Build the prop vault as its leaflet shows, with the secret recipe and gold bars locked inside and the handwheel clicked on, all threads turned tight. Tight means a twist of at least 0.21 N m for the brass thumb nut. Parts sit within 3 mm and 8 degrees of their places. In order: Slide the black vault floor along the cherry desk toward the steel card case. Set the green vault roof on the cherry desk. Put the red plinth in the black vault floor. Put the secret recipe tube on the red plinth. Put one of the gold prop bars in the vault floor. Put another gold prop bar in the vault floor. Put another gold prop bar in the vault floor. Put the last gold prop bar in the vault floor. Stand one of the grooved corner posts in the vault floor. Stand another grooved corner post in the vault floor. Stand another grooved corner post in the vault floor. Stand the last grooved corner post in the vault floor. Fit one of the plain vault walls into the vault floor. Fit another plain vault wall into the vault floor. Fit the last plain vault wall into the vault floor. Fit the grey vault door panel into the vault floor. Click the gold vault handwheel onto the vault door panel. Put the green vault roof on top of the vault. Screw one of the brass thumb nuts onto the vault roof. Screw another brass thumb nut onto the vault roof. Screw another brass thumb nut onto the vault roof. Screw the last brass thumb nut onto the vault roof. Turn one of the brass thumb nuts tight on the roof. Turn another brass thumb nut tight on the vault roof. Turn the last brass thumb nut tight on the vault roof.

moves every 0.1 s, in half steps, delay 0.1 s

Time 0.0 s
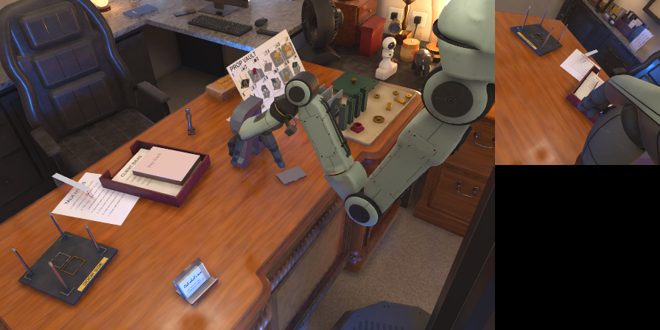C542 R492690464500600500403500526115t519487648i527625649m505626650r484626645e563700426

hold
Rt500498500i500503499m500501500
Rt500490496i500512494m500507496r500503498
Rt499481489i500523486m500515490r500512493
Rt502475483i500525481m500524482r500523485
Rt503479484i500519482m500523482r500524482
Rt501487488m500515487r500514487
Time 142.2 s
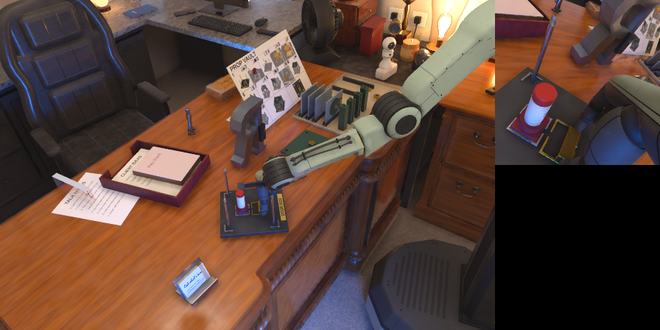C542 R493743473489599496496503600029t519522649i520586650m508554576r486551567e585659464

R502500501506500501500
R501500498508500502500
R502502496506500501500
R501502498504500500500
hold
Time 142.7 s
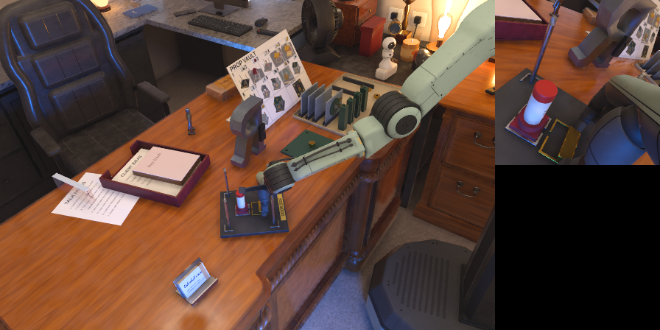C542 R494744473488599501496498600029t519521649i520585650m508554576r486551567e584658462

hold
hold
Rt501506499i501495499
Rt499500500i500499500
R501500498t500499500i500501500
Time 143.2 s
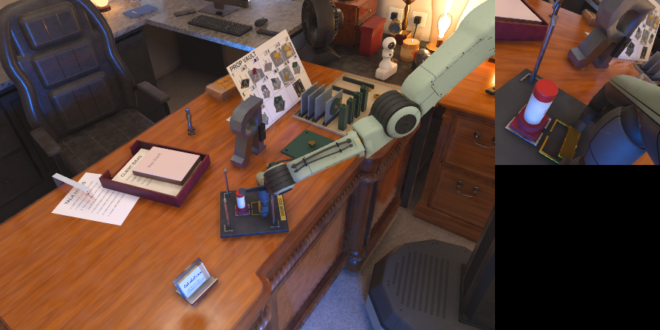C542 R494744473488599502496497600030t519521649i520586650m508554576r486551567e583657462

hold
Rt500499500i500501500
Ri500501500
Rt500495500i500505500m500500501r500500501
Rt501494500i500508500m500499506r500498506
Rt501494500i500506500m500500507
Rm500500507r500499506
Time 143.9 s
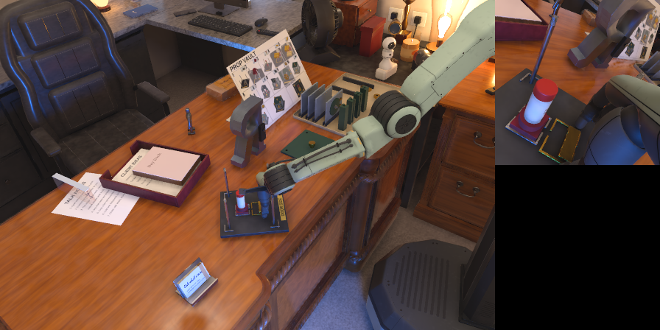C542 R494744473488599502496497600039t519515649i520593650m508554579r487550570e583657462

R500494500m500500507r500499507
R500484500m500499506r500499506
R500476500t500503500
R502474501t500504500m500499502r500500502
R501468503t500504500
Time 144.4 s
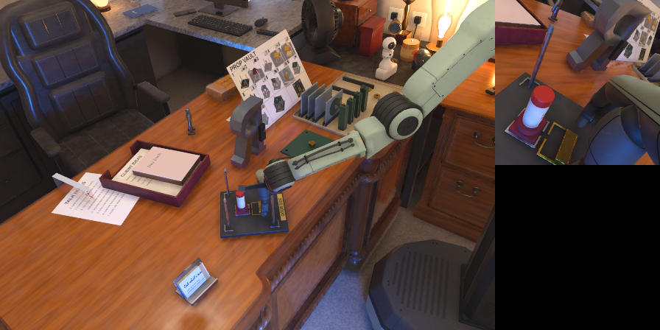C542 R494740473488599502496497600040t520514649i520595650m508553589r487548579e585659462

R499454502
R500436500
R502422501
R500420500i500501500
R500428500
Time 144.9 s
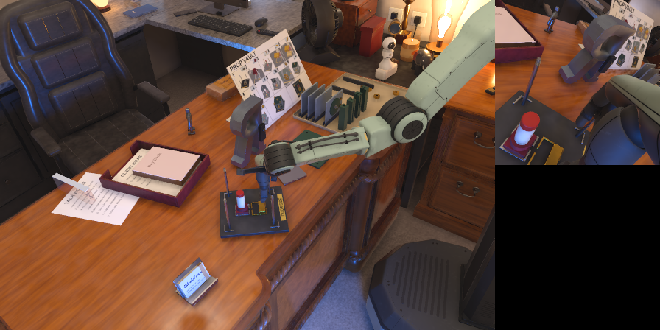C542 R494724473488599502496497600037t520517649i520595650m508552589r487548580e589663464

R500446500t500499500i500502500
R500466500
R499482502
R500492500
R500498500
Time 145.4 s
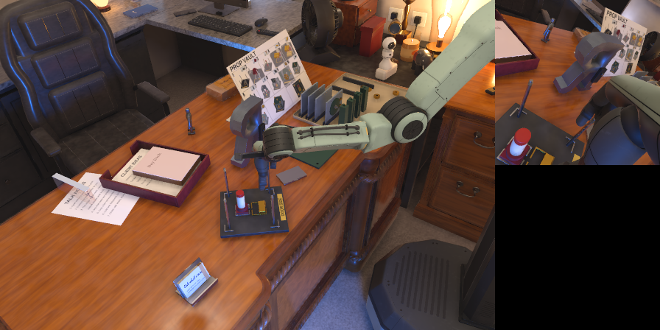C542 R494713473488599502496497600039t520516649i520596650m508552589r487549580e589663464

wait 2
R500498500
Re498506499
Re498516499
Re496524498
Re496530498
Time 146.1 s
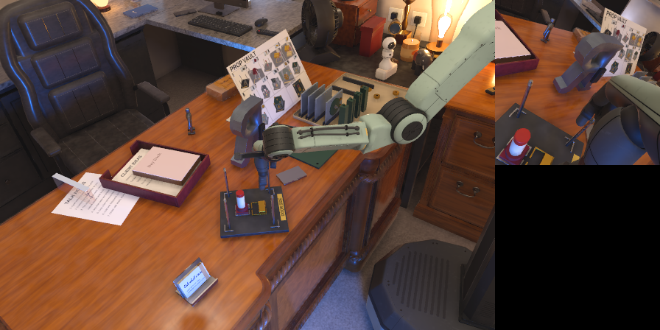C542 R494713473488599502496497600039t520516649i520596650m508552589r487549580e589665463

Re495532497
Re494532499
Re492528498
Re494526499
R500502500e495520497
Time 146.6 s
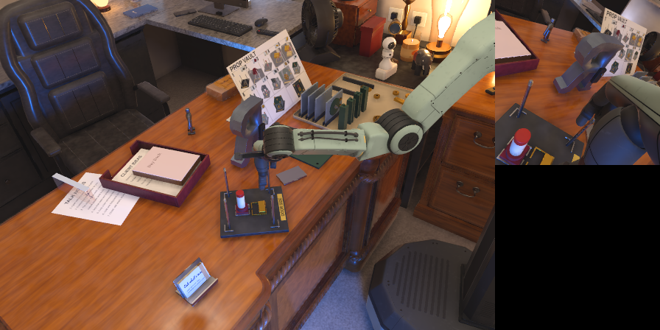C542 R494713473488599502496497600039t520516649i520596650m508552589r487549580e588673463

Re496514498
hold
hold
hold
hold
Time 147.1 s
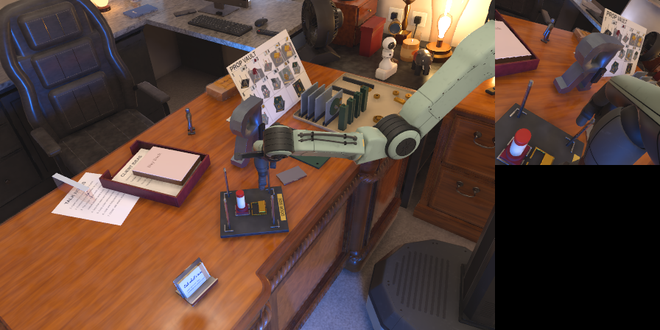C542 R494713473488599502496497600039t520516649i520596650m508552589r487549580e587676463

R502484505
R503466515500498500500
R508456536500496500500
R514456562501496498500
R521462584501494498500
